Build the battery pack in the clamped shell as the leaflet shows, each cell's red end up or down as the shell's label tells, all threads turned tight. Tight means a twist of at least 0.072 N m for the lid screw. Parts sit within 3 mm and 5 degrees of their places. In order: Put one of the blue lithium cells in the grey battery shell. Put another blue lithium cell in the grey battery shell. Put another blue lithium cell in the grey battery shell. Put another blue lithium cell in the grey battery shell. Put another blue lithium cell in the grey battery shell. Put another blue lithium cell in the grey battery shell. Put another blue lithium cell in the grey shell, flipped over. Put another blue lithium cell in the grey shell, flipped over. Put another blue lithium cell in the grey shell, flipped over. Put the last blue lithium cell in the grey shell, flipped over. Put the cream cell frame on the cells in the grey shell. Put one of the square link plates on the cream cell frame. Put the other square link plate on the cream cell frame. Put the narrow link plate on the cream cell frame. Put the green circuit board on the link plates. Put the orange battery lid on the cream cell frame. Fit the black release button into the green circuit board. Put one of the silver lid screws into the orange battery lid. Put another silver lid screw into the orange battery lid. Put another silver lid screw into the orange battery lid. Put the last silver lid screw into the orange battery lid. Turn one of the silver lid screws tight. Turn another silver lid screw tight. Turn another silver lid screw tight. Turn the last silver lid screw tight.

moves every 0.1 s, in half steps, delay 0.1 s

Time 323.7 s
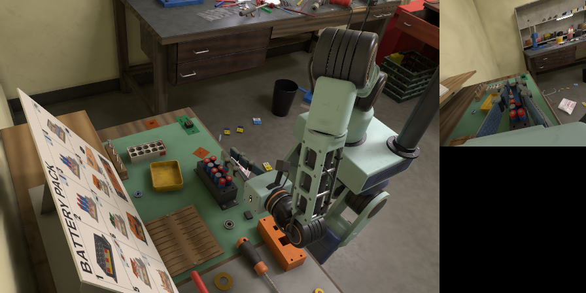C542 R523660421448513584585501552017e558567387

hold
hold
hold
R499504498
R499510498503502501500
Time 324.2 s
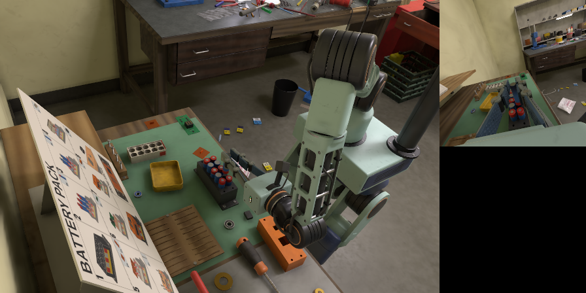C542 R523660421448513584585501552017e558567387

R500518500e487520494
R500526500500500500500
R498530501
R500526500
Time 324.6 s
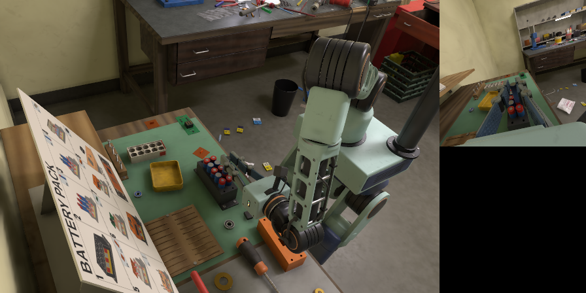C542 R523664421449512585586501552017e555573385

R500518500
R501514502
R500510500
R500506500
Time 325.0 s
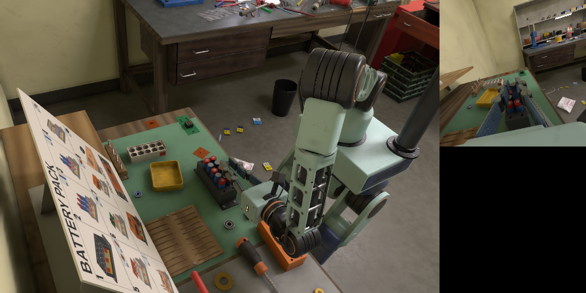C542 R523668421449512585586500552017e555575384

R500502500
hold
hold
R500508500
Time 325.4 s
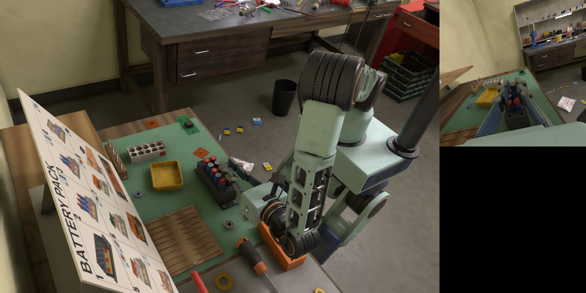C542 R523669421449512585586500552017e555575384

R500518500
R500522500
R500520500
R500512500
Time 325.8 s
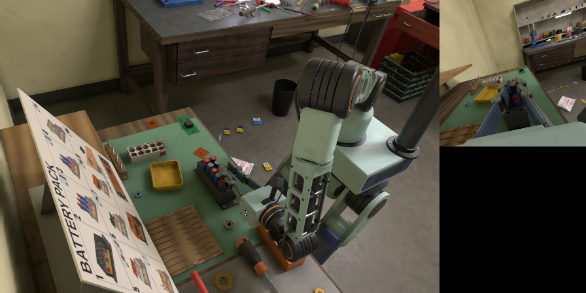C542 R523673421449512585586500552017e554579382

hold
hold
hold
R500500500500500500510
R500500500500500500507
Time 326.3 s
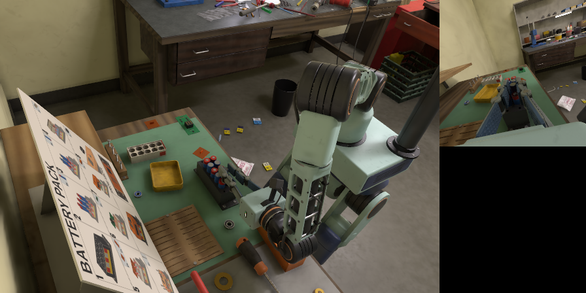C542 R523673421449513585586500552017e554580382

hold
hold
hold
hold
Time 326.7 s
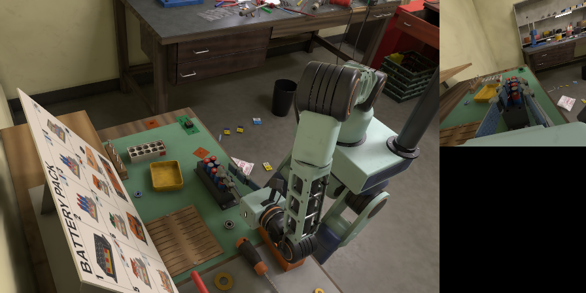C542 R523673421449513585586500552024e554580382

R500488500
R500470500
R495446503496504500500
R487430509490510504538
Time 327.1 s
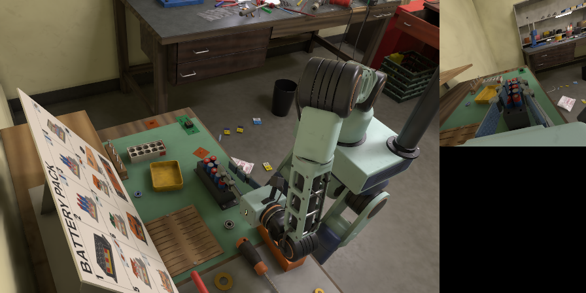C542 R523669421449513585586501552024e555573385

R468444520477522508500
R449470532463532512500
R433498540452542514500
R431518544449546516500
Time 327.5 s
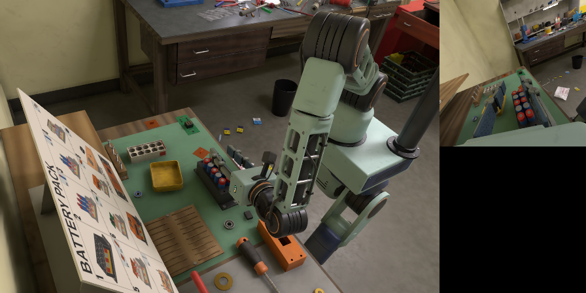C542 R515659426464529589593515533054e552558401

R430526542449546516500
R428526544447546517500
R428526544447544517500
R428526544444546517500e475478594
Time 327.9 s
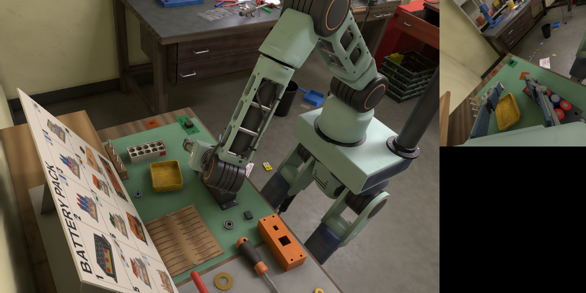C542 R500665435489560580594531489062e545553418

R430526542446546516500e476484596
R430526542447544517500
R429526541447544517500
R428526544447544517500
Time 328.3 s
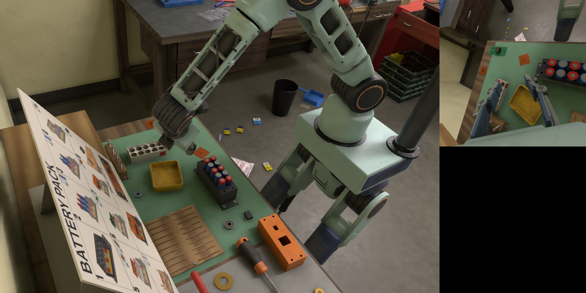C542 R485671444504586551579528446062e540551438

R430526542447544517500
R432524539449542516500
R443520534458536515500
R455520526465528513500
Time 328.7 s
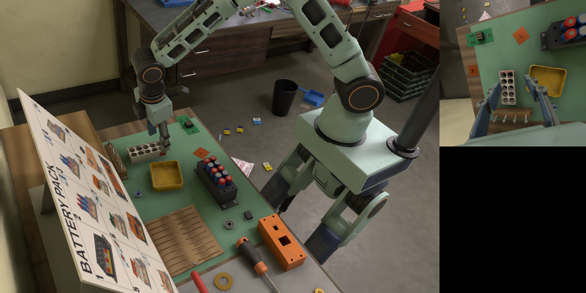C542 R469676453504599514554510416062e535555457

R474522514478516507500
R489524505490508504500
R499518498
hold
